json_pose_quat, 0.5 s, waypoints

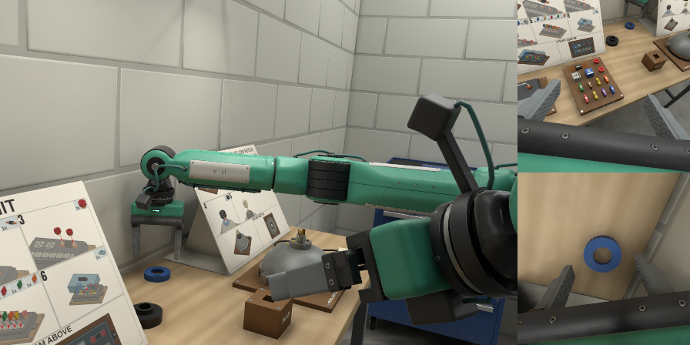R 807 -379 59, -1 -1 -100, 99 17 -1, 80. L 453 192 288, 60 -62 -51, -74 -67 -6, 110. Base. Camera 487 578 446, 10 -98 -18, -99 -12 8
{"right": {"position": [0.807, -0.379, 0.059], "rotation": [0.001, -0.645, -0.764, 0.005], "gripper": 0.080}, "left": {"position": [0.453, 0.192, 0.288], "rotation": [0.178, 0.788, -0.365, 0.463], "gripper": 0.110}, "base": [0.000, 0.000, 0.000]}

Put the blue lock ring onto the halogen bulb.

{"right": {"position": [0.806, -0.381, 0.013], "rotation": [0.000, -0.647, -0.762, 0.007]}, "left": {"rotation": [0.177, 0.788, -0.365, 0.463]}}
